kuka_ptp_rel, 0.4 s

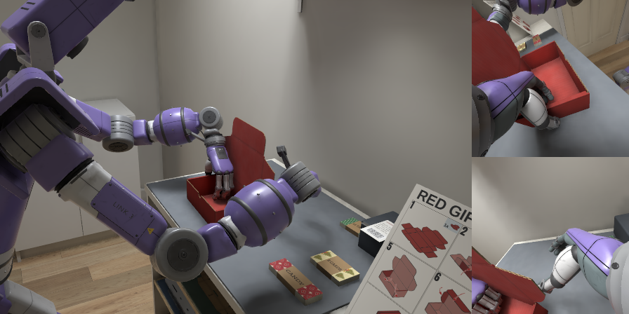R joints 66 27 -14 78 72 -64 26, 641 -145 936, -3 82 -57, 100 0 -5, 72, tips 15 3 125, 21 90 126, 4 90 125, -12 91 122. L joints 78 22 -41 73 77 -91 -49, 529 81 844, -17 6 -98, -8 99 7, 40, tips 14 -18 125, 21 -72 125, 4 -73 124, -12 -68 121. Torso joints 407. Base. Camera 40 -938 1411, 45 81 -37, 88 -48 2

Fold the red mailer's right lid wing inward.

R: PTP_REL {A1 -1.81, A2 0.89, A3 0.50, A4 2.75, A5 8.19, A6 -6.14, A7 -9.12}
R: GRIP(38.1)
R: SET_thumb({thumb_x 0.3, thumb_y 13.5, thumb_z 0.1})
R: SET_index({index_x 0.0, index_y -16.0, index_z 0.0})
R: SET_middle({middle_x 0.0, middle_y -16.0, middle_z 0.1})
R: SET_ring({ring_x 0.0, ring_y -17.0, ring_z 0.0})
L: PTP_REL {A1 -0.07, A2 0.05, A3 0.03, A4 -0.26, A5 0.02, A6 0.08, A7 -0.32}
L: GRIP(37.9)
